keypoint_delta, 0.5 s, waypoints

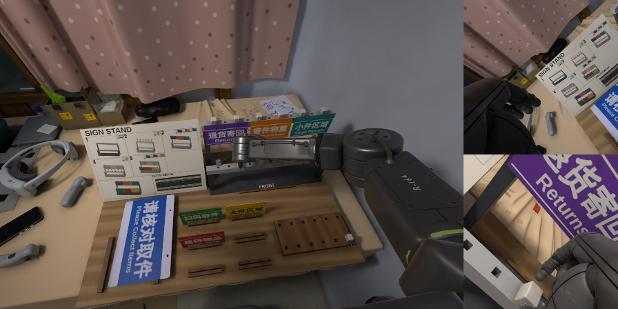R 29 615 482, 11 99 2, -14 0 99, 19, tips 13 17 105, 13 62 106, 5 36 62, -8 33 54, -18 33 48. L -410 239 80, 0 100 0, 14 0 -99, 81, tips 13 10 103, 18 -89 104, 3 -90 105, -11 -90 102, -24 -88 86. Base. Head -8 50. Camera 821, 0 77 64, 100 0 0

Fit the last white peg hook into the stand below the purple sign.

R531474434498500505500500496t500500500i500499500m500501500r500501502l501500501 L500500500500500500500500500
